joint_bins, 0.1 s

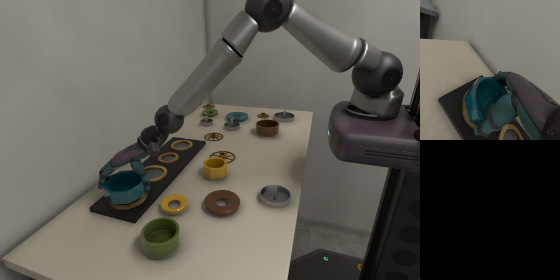R joints -30 61 -3 74 31 0 -27, 671 338 54, 13 6 -99, 89 43 14, 96, tips 16 -12 122, 22 114 119, 4 111 124, -12 111 119, -28 104 103. Torso joints 728. Base. Camera 191 835 490, 36 -83 -42, -93 -38 -5

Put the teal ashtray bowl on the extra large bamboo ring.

128 129 128 128 128 128 128 250 128 128 128 128 128 128 128 128 128 128 128 128 128 128 128 128 128 128 128
